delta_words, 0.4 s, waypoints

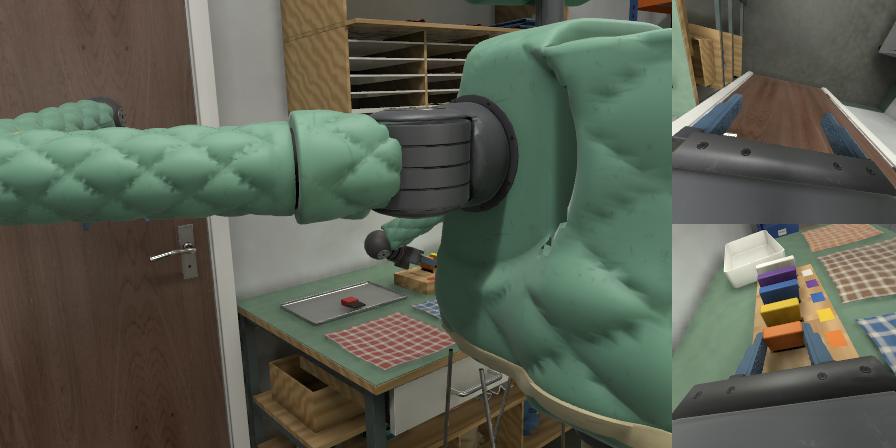R 260 472 1689, 74 42 52, 58 -1 -82, 49. L -467 187 1115, 0 100 0, -83 0 -56, 110. Base. Camera 1346, -1 19 98, 100 6 0

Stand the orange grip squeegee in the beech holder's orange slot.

R down 4 close 10 L right 0 tipaway 0 B500500500
